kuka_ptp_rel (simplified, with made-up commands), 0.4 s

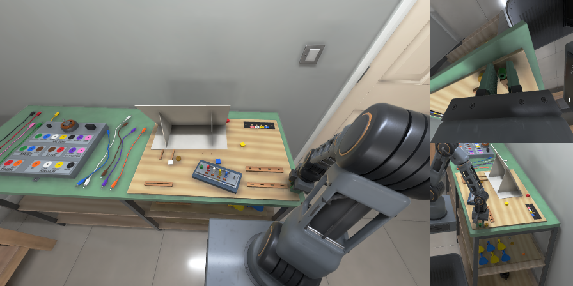R joints 32 13 138 0 29 -102, 315 -157 32, 0 0 -100, -94 33 0, 21. Torso joints 437. Base. Head 2 50. Camera 17 169 661, 64 2 -77, 4 -100 0

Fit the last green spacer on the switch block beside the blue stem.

PTP_REL {A1 -0.08, A2 0.75, A3 -0.04, A4 0.00, A5 -0.67, A6 0.08}
GRIP(0.2)
